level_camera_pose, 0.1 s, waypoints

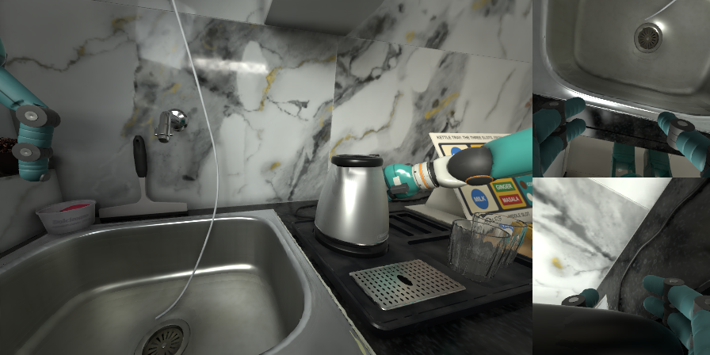R 264 144 504, -56 40 72, 54 84 -5, 43, tips 0 -30 146, 12 29 147, -12 30 147. L -270 26 155, 0 100 1, 92 -1 40, 70, tips 0 44 146, 12 -42 147, -12 -42 147. Base. Head -13 12. Camera 244, 0 21 98, 100 0 0
R566536376444540572554584495043t500500500i500500500m500500500 L433506289500600501592499540070t500500500i500500500m500500500 B500500500 E500500

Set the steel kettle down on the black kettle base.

R567536376444537574557582501057t500492499i500508499m500507499 L433506289500600503592499540069
